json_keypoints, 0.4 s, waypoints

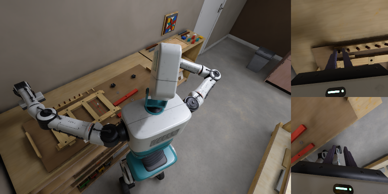R 359 -300 156, 0 0 -100, -43 -90 0, 35. L 523 597 55, 0 0 -100, 31 -95 0, 22. Base. Camera -275 293 984, 54 -36 -76, -45 -89 11
{"right": {"points": [358.3, -299.9, 276.0, 370.3, -274.8, 156.1, 346.7, -324.9, 156.0]}, "left": {"points": [522.9, 596.5, 175.0, 529.6, 576.8, 55.0, 516.6, 616.7, 55.0]}, "base": [0.0, 0.0, 0.000]}

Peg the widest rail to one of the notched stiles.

{"left": {"points": [523.1, 597.1, 175.0, 526.5, 587.8, 55.0, 520.2, 606.8, 55.0]}}
